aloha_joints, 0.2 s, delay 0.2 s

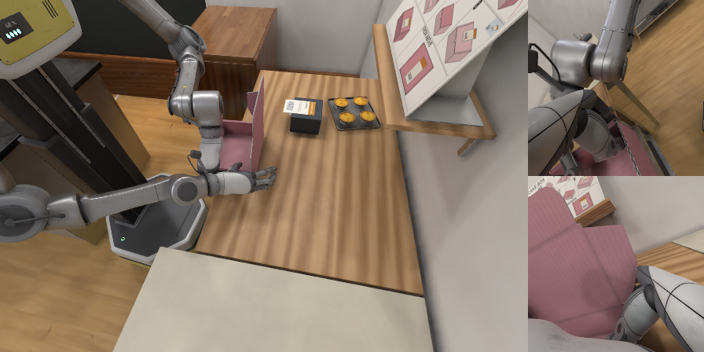R joints 21 23 -51 78 -7 -6 108, 639 -1 879, 13 86 -49, 99 -11 7, 101, tips 10 -5 134, 25 112 135, 7 113 135, -12 113 131. L joints 33 20 -60 97 43 -62 -17, 515 -48 845, 7 9 -99, -13 99 8, 6, tips 16 -35 133, 25 -57 135, 7 -57 135, -11 -59 130. Torso joints 874. Base. Camera 812 -436 1478, -18 55 -81, 96 27 -3
[0.573, 0.342, -1.046, 1.698, 0.743, -1.079, -0.289, 0.05, 0.016, -0.035, 0.133, 0.025, -0.057, 0.135, 0.007, -0.057, 0.135, -0.011, -0.059, 0.130, 0.363, 0.400, -0.896, 1.355, -0.119, -0.107, 1.881, 0.97, 0.010, -0.005, 0.134, 0.025, 0.112, 0.135, 0.007, 0.113, 0.135, -0.012, 0.113, 0.131, 0.874, 0.000, 0.000, 0.000]

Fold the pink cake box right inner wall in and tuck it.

[0.574, 0.342, -1.046, 1.699, 0.744, -1.083, -0.287, 0.00, 0.011, -0.052, 0.127, 0.023, -0.048, 0.131, 0.006, -0.052, 0.133, -0.011, -0.058, 0.130, 0.358, 0.419, -0.877, 1.364, -0.121, -0.063, 1.858, 0.98, 0.009, -0.005, 0.134, 0.025, 0.112, 0.134, 0.007, 0.113, 0.135, -0.012, 0.113, 0.131, 0.873, 0.000, 0.000, 0.000]
